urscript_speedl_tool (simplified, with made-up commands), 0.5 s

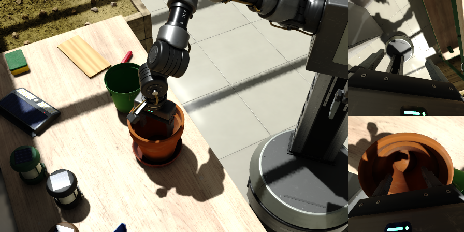R -65 994 732, 0 100 0, -89 0 45, 78. L 471 883 672, 0 100 0, -95 0 31, 110. Camera 1111, -1 79 61, 100 1 0

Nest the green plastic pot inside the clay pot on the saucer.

right: speedl(in_tool([-0.052, 0.077, -0.144, 0.00, 0.00, 0.00]), a=5)
right: rq_move(74)
left: speedl(in_tool([0.000, 0.000, 0.000, 0.00, 0.00, 0.00]), a=5)
left: rq_move(0)
